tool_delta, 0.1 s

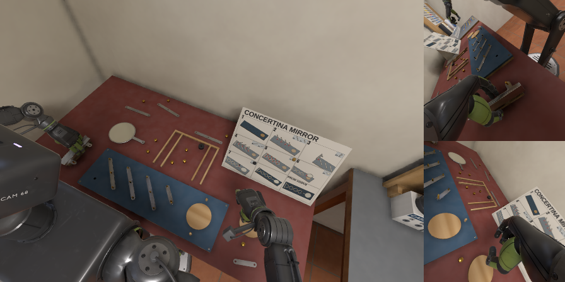R 136 679 171, 0 100 1, -20 -1 98, 10, tips 18 29 106, 18 65 108, 6 43 74, -10 40 66, -21 39 60. L -578 811 453, 0 100 1, -91 -1 41, 32, tips 15 -23 124, 23 -70 126, 6 -70 125, -10 -40 66, -21 -39 60. Base. Camera 838, 5 84 54, 100 -6 0

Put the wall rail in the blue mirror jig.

R500500500500500500501t500500500i500500500m500500500l500500500 L500500500500500500494t500494500i500506500m500505500r500500500l500500500 B500500500
